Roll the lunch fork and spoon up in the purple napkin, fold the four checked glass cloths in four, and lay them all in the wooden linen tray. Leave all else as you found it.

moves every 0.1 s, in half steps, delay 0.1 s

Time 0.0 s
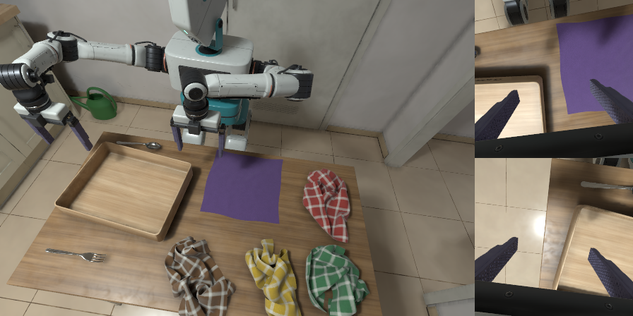C554 R369663379500600500599500484128e357617450 L480660375500600500599500484128e551603396

hold
L519486497
L546464492497500500500
L565450490496500501500
L570448490496500501500
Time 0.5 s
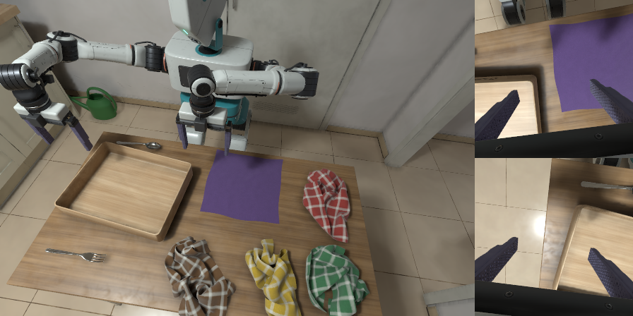C554 R369663379500600500599500484128e357617450 L489653373499600498599500485128e559602399

L569448489496500501500
L569448489494500500500e546486526
L569448489e543476535
L568448490497500500500e539470540
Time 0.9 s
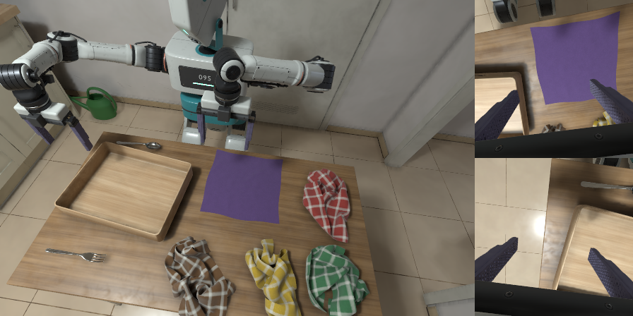C554 R369663379500600500599500484128e357617450 L504642371499600495599500484128e570599405

L568448490496500501500e538470544
L569448489494500500500e532476541
L569448489e527478540
L568450490496500498500e524482535
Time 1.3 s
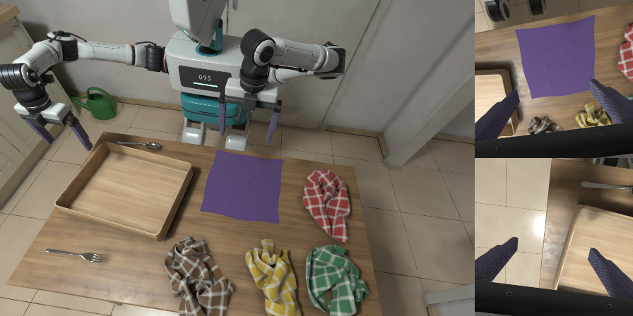C554 R369663379500600500599500484128e357617450 L520630369498600492599501484128e577593414

L568448490494500500500e521484534
L569448489494498500500e517484533
L568448490e514488525
L568448490496500498500e510490521
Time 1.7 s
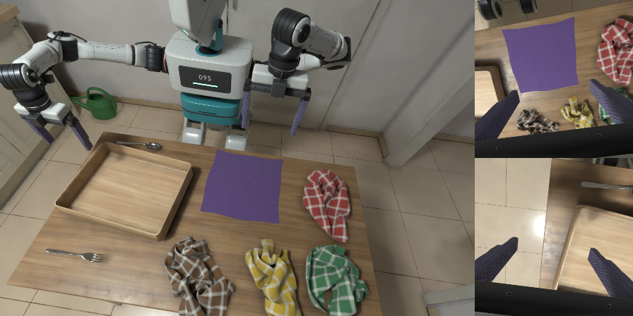C554 R369663379500600500599500484128e357616450 L535618367498599488599501485128e581590421

L569450489494500500500e506482529
L569450489494500500500e497472539
L549462493e492474531
L521482497e495488512
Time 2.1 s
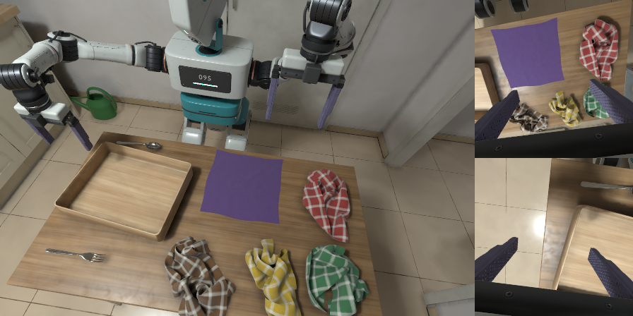C554 R369663379500600500599500484128e357617450 L549608365497599485599501484128e581585427

hold
hold
hold
hold
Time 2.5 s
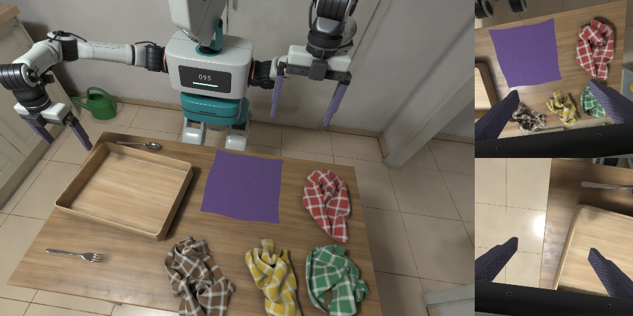C554 R369663379500600500599500484128e357616450 L549608365498599485599500484128e581585428

R513504510500514500493
R527506519500528500487
R531506524500532500500
R532506522500534500491
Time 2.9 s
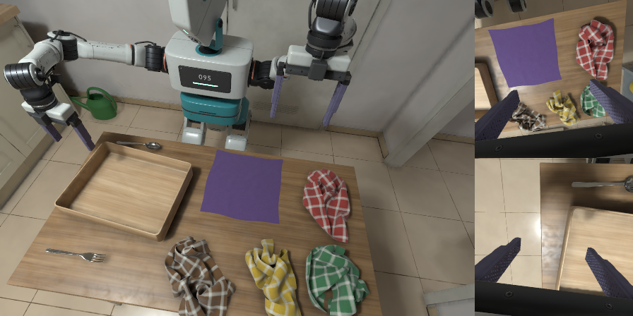C554 R374665383500600500595500468115e356617453 L549608365498599485599500484128e581585428

R531506521500534500500
R529506522502532499493
R531508524502532499500
R532508522500532500494
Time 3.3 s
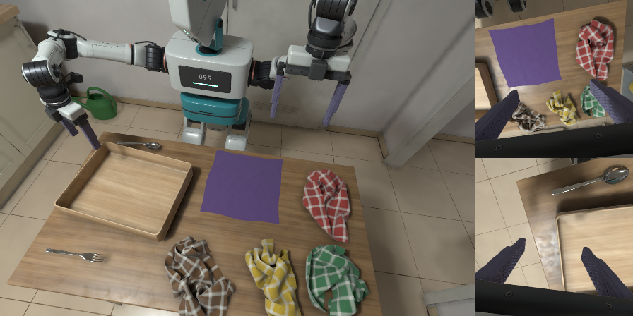C554 R381666388500600500583500445102e354617455 L549608364498599485599500484128e581585428

R532506522499532498500
R531506521500534497493
R531508521502534499500e499494508
R532508522500532500494e501490510
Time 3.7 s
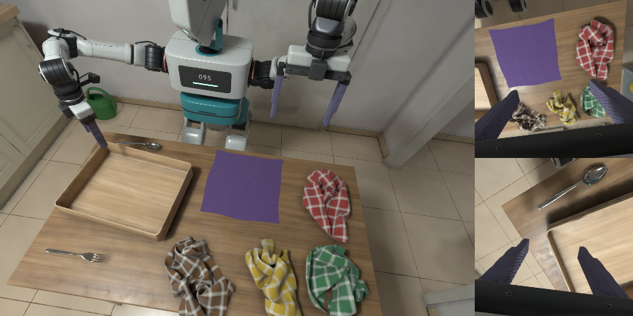C554 R387667392500600500569500427089e354618457 L549608365498599485599500484128e581585427

R531506524500532500500
R531506524502532499493
R529508522502532499500
R531508521500534500494
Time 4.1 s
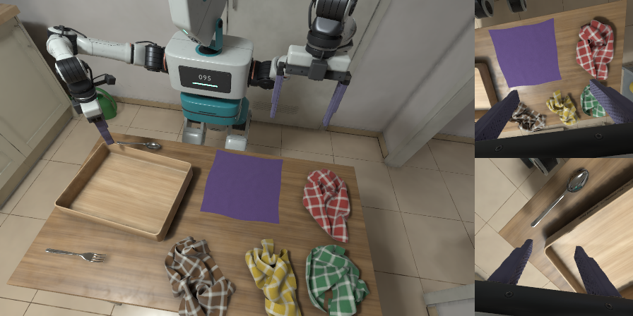C554 R394669398500600500546500411076e354616459 L549608364498599485599500484128e581585427

R531506521500534500500
R532506522500532497493
R531506524500532497500
R529506522500532500494
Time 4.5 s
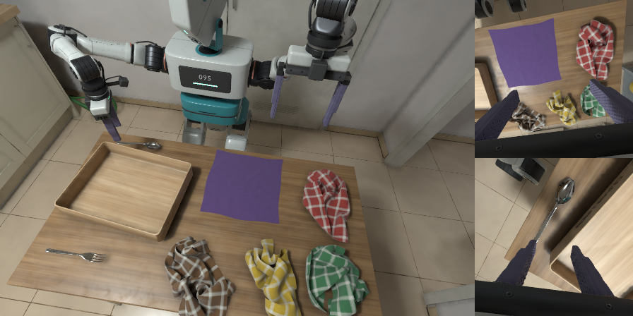C554 R401671403500600500522500402063e354616459 L549608364498599485599500484128e581585427

R531508521500532500500
R532508522502534499493e506486500
R531508524502534499500
R530506519500530500500
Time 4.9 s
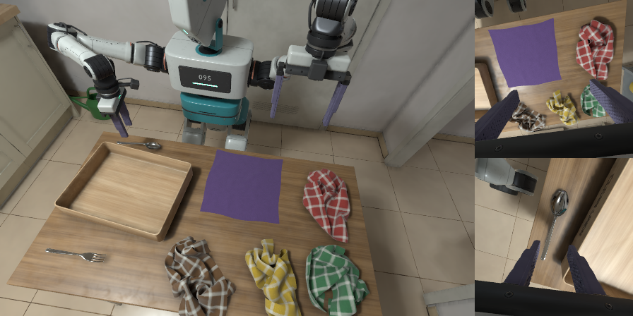C554 R408672408500600500496500400050e355613459 L549608364498599485599500484128e581585427

R518504511500518500500
R505500503
hold
hold
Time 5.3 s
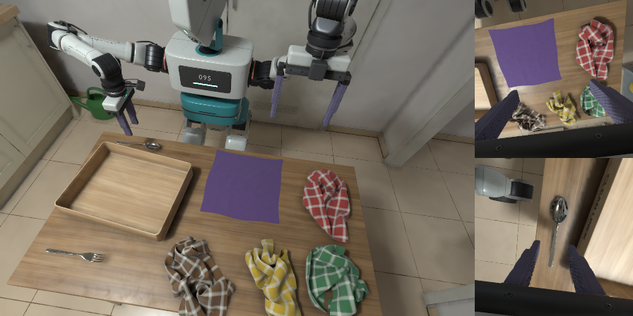C554 R411673409500600500488500401050e355612459 L549608364498599485599500484128e581585427

R503526497500500500497
R506554498500500500493
R506564498
R506560498500500500490
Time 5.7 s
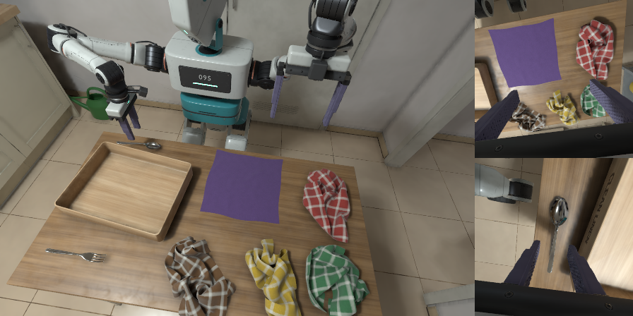C554 R411682409500600500488500401050e354615457 L549608364498599485599500484128e581585428

R506560498e500514487
R506556498e499512490
R504534499e498510494
Re497504500
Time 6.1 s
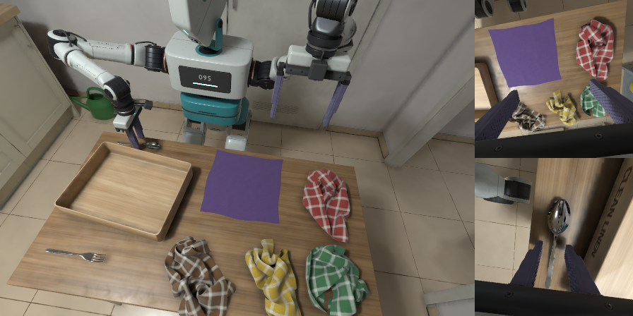C554 R413693408499600501488500401040e354618454 L549608364498599485599500484128e581585427

R500500500499500498500
R500500500
hold
R500502500
R500506500
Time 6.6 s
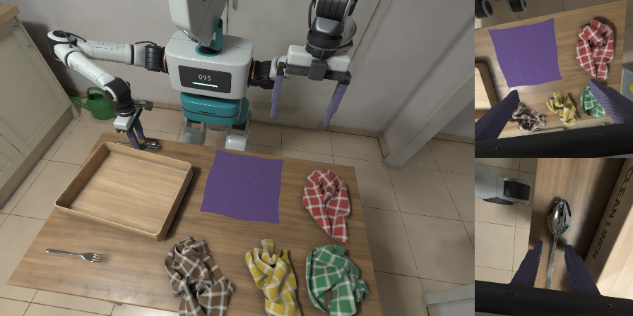C554 R413693408500600500488500401040e354619455 L549608364498599485599500484128e581585428

R500508500
R500506500
R500506500
R500506500
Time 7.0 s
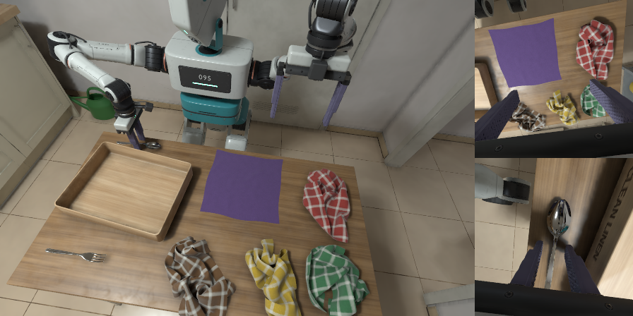C554 R413695408500600500488500401040e354619454 L549608364498599485599500484128e581585428

R500506500
R500506500
R500506500
R500506500
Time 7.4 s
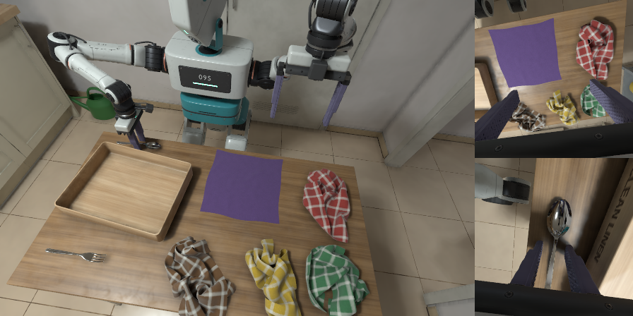C554 R413696408500600500488500401040e354620454 L549608364498599485599500484128e581585428

R500508500
R500508500
R500500500
hold
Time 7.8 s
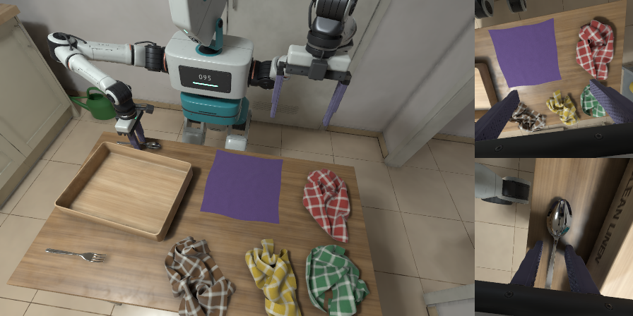C554 R413697408500600500488500401040e354620454 L549608365498599485599500484128e581585428

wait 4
R500500500500500500460
hold
R500498500
hold
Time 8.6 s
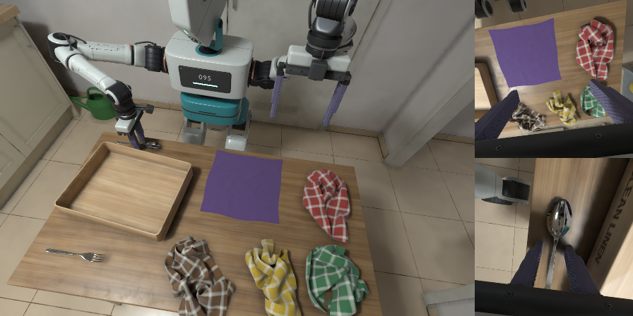C554 R413697408500600500488500401034e354620454 L549608364498599485599500484128e581585428

hold
hold
hold
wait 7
R502478496
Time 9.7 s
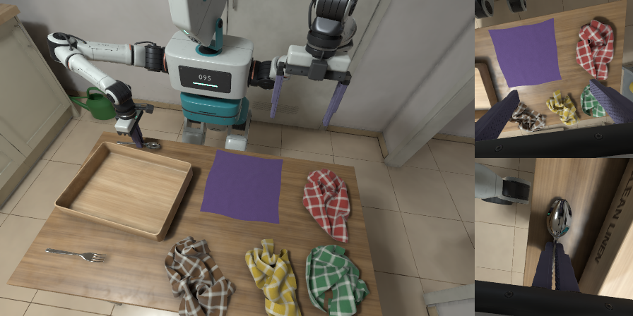C554 R413697408500600500488500401006e354620454 L549608364498599485599500484128e581585428

R505454493
R506446492
R505446490
R503446492
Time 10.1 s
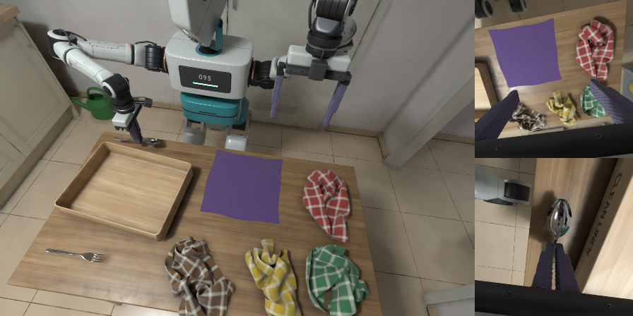C554 R414686406500600500488500401006e355616454 L549608364498599485599500484128e581585428

R505446493
R506448492e513472497
R505452493
R503470495
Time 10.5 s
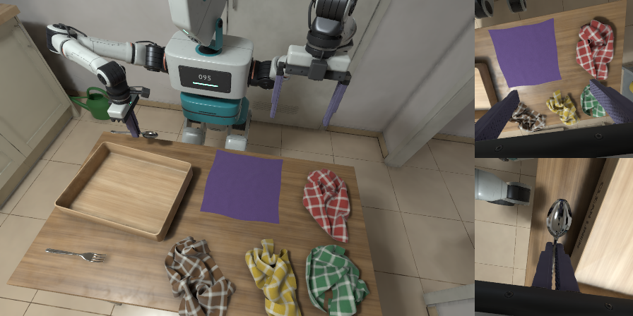C554 R415674405500600500488500401006e358611453 L549608364498599485599500484128e581585428

hold
hold
R500500500
B500500501
B502500509
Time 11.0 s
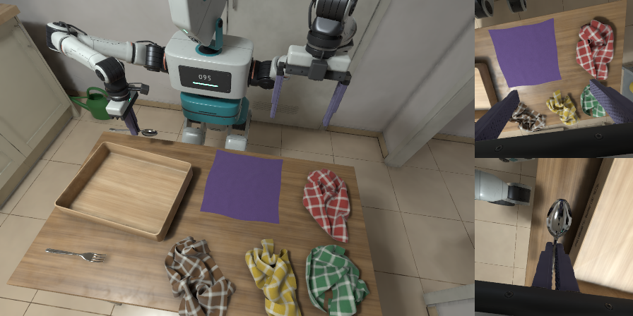C554 R415673405500600500488500401006e358610453 L549608365498599485599500484128e581585428

B506500523
B510500538
L503502500 B513501551
R502500499 B515501561
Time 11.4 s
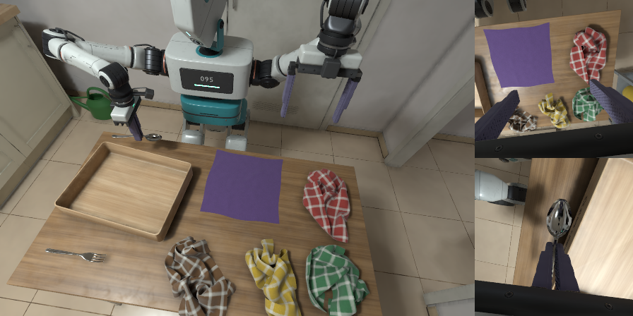C554 R424673394500600500499500400006e362610436 L561608368500599485600500495128e586585435

L503500500 B517501567
R502500499 B517501568
B516501565
B514501558
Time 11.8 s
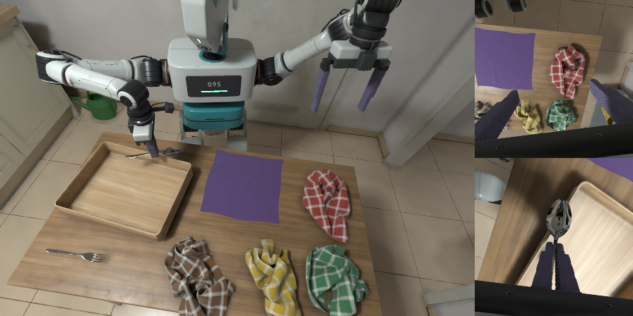C554 R444673375500600500519500402006e374610404 L583608379502599485599500516128e594585449

B512501548
R498500501 B508500534
B504500518
L497498500
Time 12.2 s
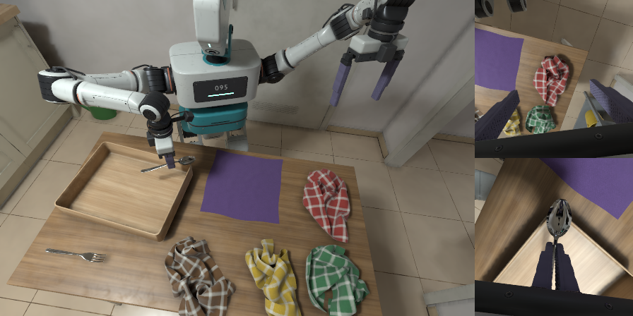C554 R455673368500600500530500405006e384610388 L594608387504599485596500526128e597585458

R497498500
L499500498
R500500500
hold
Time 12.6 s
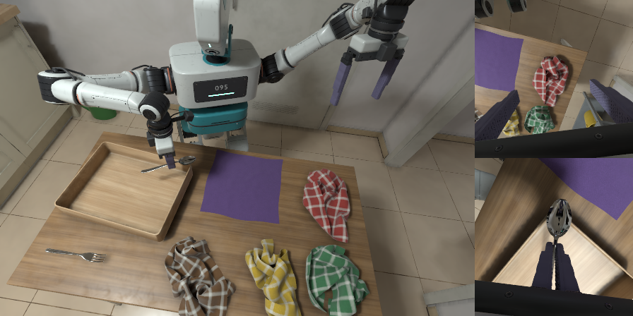C554 R455673368500600500530500405006e383611389 L594608387504599485596500526128e597585457

hold
hold
R532500494500508500500
R562502487500514500500
R574502485500516500500
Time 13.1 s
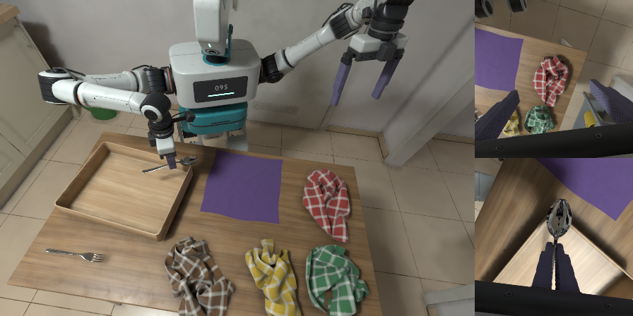C554 R460673367500600500526500403006e389608385 L593607387504599485596500526128e597585457

R574504485499518498500
R574502485499518498500e569478476
R574502485499518498500e570478480
R572504486499516498500
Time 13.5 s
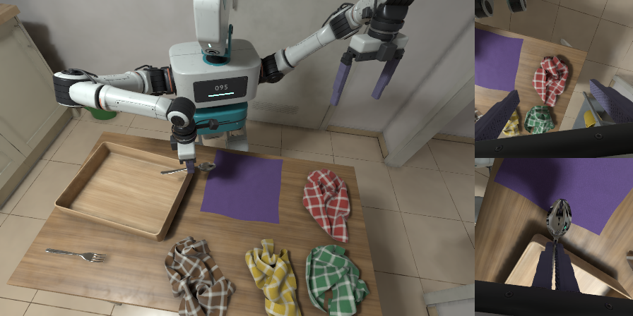C554 R476674364499600500513500401006e405603379 L594608387504599485596500526128e597585457

R571508484499516498500
R571510484499516498500
R571516487499514498500
R569520486499512498500
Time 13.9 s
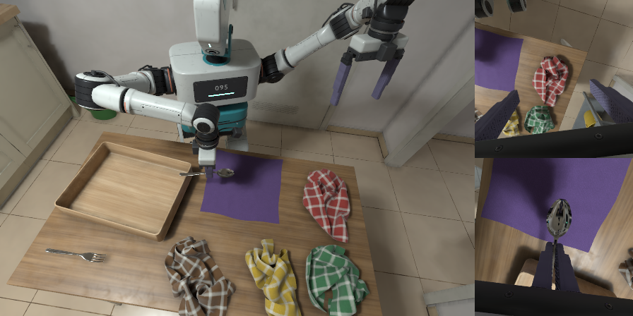C554 R492676361500600500500500400006e421603375 L594608387504599485596500526128e597585457

R569524486499510498500
R568526487499510498500e569508494
R568526487499510498500
R563530488499510498500
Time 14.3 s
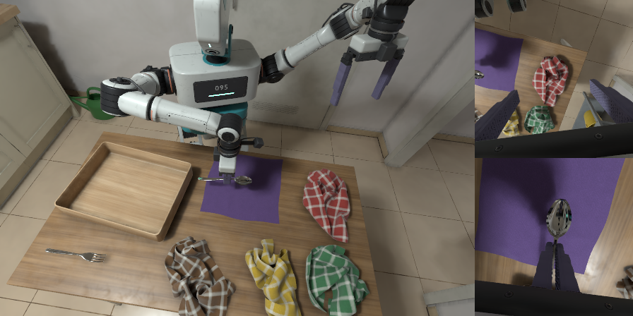C554 R507681358499600500492500400006e437605374 L594608387504599485596500526128e597585457

R556538489499510498500
R548546491499506498500
R538548492
R522532495
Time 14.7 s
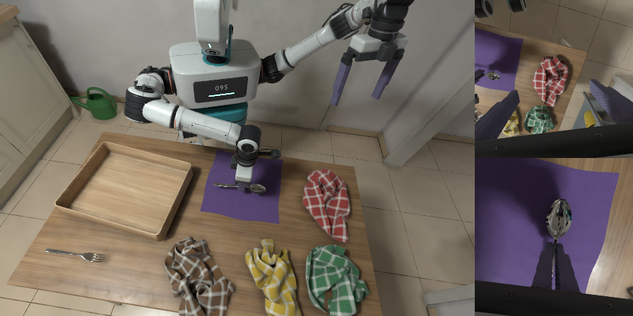C554 R519690356500600500486500401006e448612373 L594608387504599485596500526128e597585457

hold
hold
hold
R500504500
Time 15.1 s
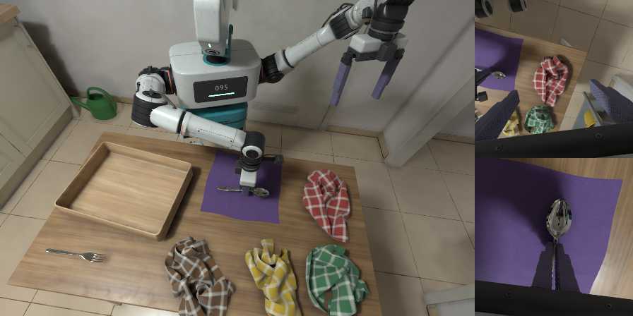C554 R521693355500600500486500401006e449612372 L594608387504599485596500526128e597585457

R500508500
R500508500
R500508500
R500508500
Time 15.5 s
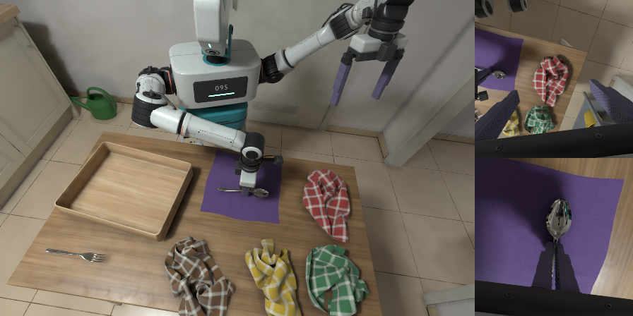C554 R521694355500600500486500401006e449613372 L594608387504599485596500526128e597585457

R498508501
hold
R500502500
hold
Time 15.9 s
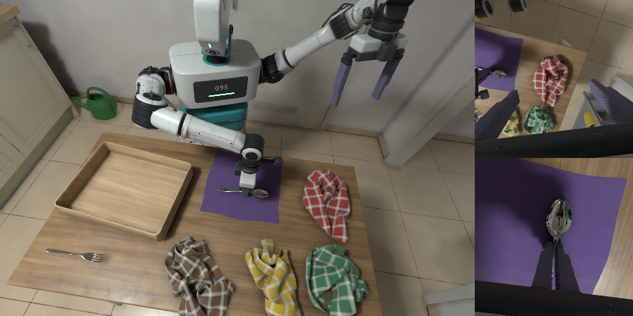C554 R521696355500600500486500401006e449614372 L594608387504599485596500526128e597585457

hold
R500500500500500500534
hold
hold
hold
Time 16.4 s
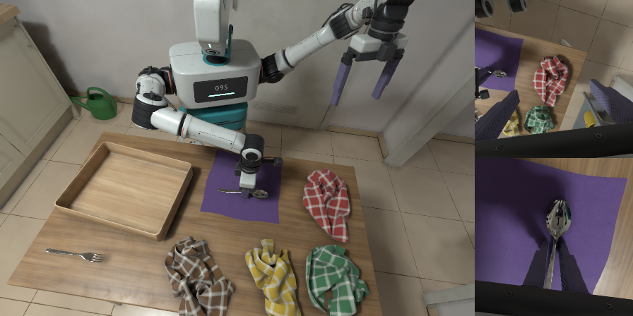C554 R521696355500600500486500401040e449614372 L594608387504599485596500526128e597585457

hold
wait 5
R493464498
R486432496
R472428495
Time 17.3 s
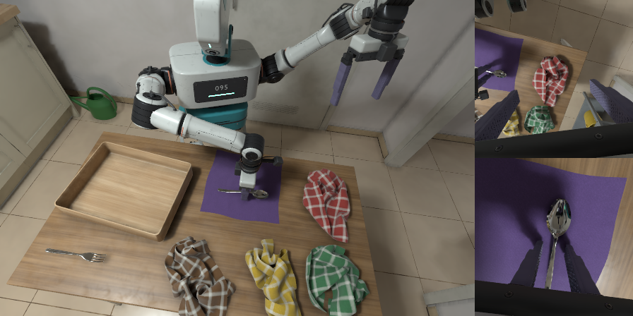C554 R520693355500600500486500401040e448612372 L594608387504599485596500526128e597585457

R458438491
R443448485e448470507
R432456485
R426462484
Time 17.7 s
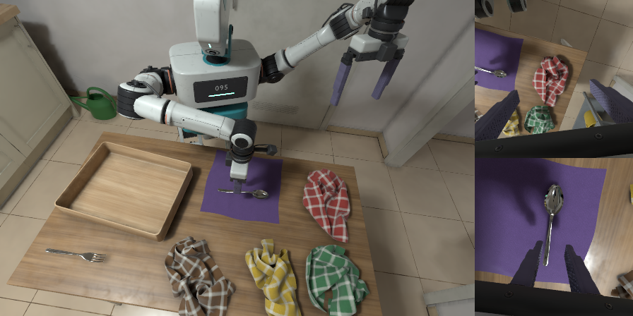C554 R509677353500600499486499401040e435604374 L594608387504599485596500526128e597585457

R422466482
R421472478
R420480474
R420488471
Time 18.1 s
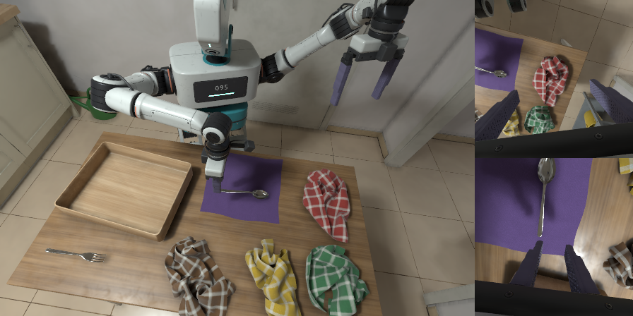C554 R492670348501600499487499401040e420603375 L594608387504599485596500526128e597585457

R420492468e445504510
R421496465e448506510
R419500464501502502500e450512509
R419502464e449514512
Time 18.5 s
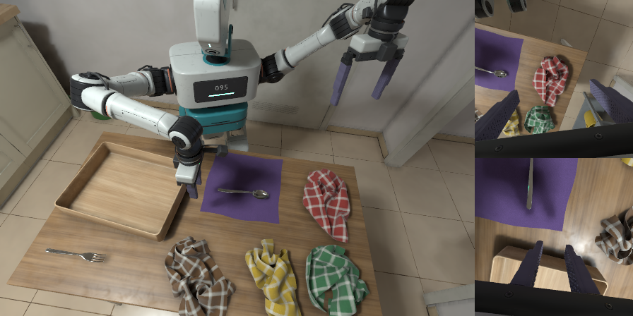C554 R474669341501600500486500401040e407605378 L594608387504599485596500526128e597585457

R419500464e455514512
R419498464e458514512
R419500464e461514512
R419502464e465514511
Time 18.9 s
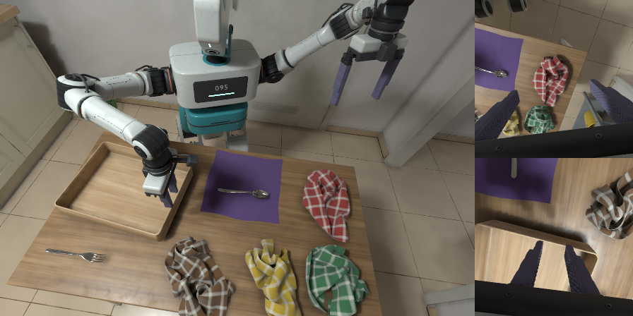C554 R457669332501600500486500401040e397608380 L594608387504599485596500526128e597585457

R418500465e468514512
R419500464e472512511
R419500464
R419500464
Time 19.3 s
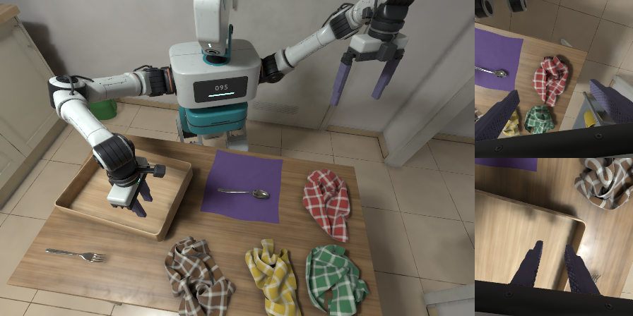C554 R438669324501600500486500401040e391611382 L594608387504599485596500526128e597585457

R419500464
R421502465
R421506465
R422512464
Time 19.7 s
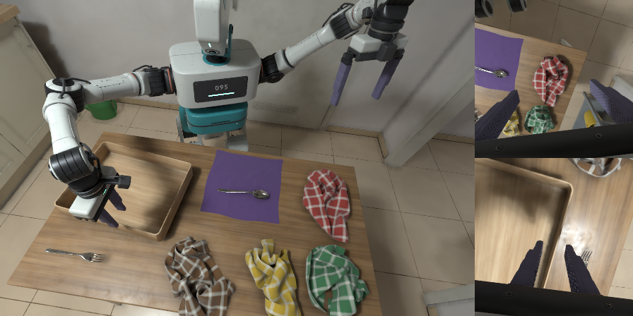C554 R423669317501600500486500401040e388614383 L594608387504599485596500526128e597585457

R424518463498498501500
R425526461
R427530460498498501500
R428530462
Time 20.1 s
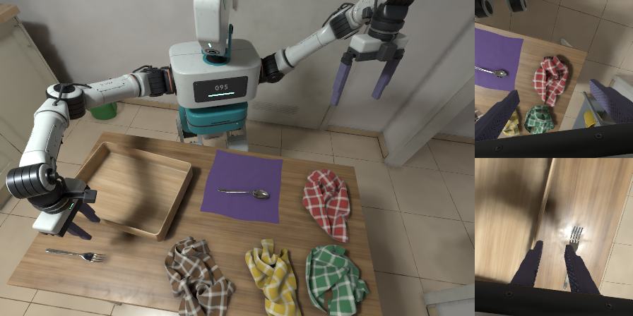C554 R403674308501600500487500401040e389619380 L594608387504599485596500526128e597585457

R433528465500498503500
R459518477
R488506489498500501500
R500500497
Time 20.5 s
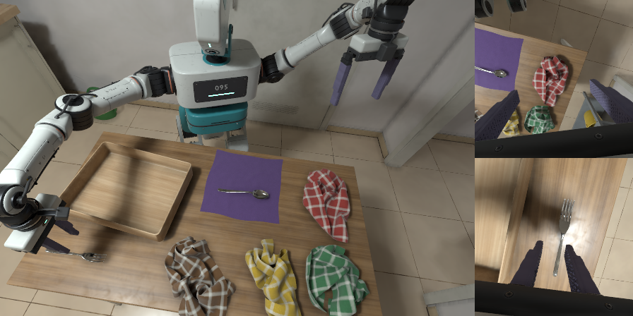C554 R392679302500600501488501401040e394622376 L594608387504599485596500526128e597585457

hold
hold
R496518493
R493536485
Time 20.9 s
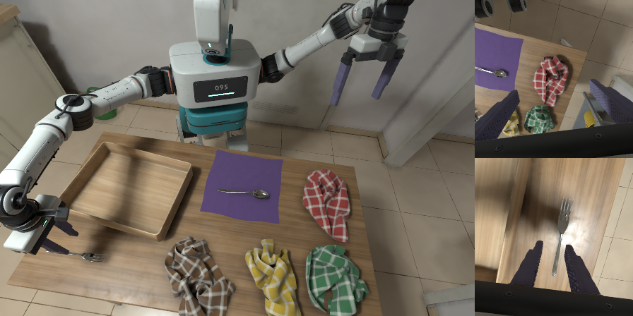C554 R392680302500600500488500401040e394623376 L594608387504599485596500526128e597585457

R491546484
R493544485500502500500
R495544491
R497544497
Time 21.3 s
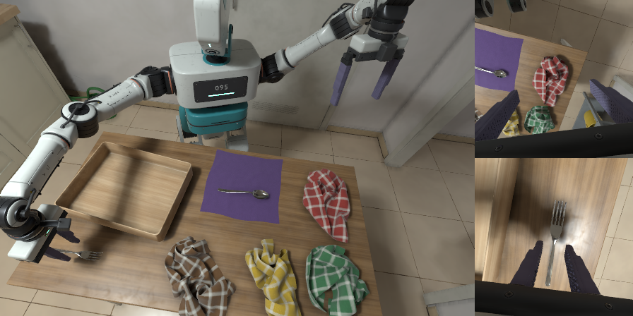C554 R390689299500600500487500401040e397628373 L594608387504599485596500526128e597585457

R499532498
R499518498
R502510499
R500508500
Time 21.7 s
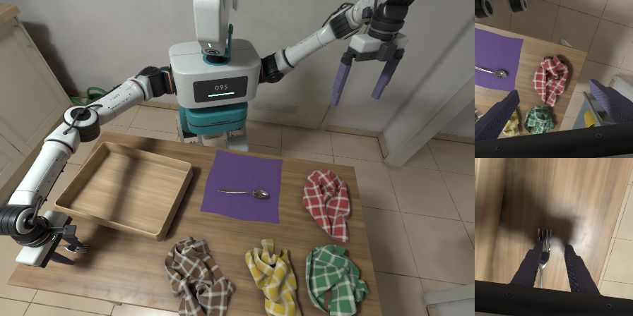C554 R390695298500600500487500401040e396630373 L594608387504599485596500526128e597585457

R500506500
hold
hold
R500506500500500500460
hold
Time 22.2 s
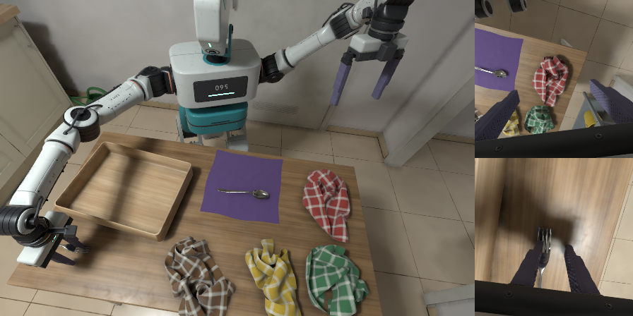C554 R390696298500600500487500401040e396631373 L594608387504599485596500526128e597585457

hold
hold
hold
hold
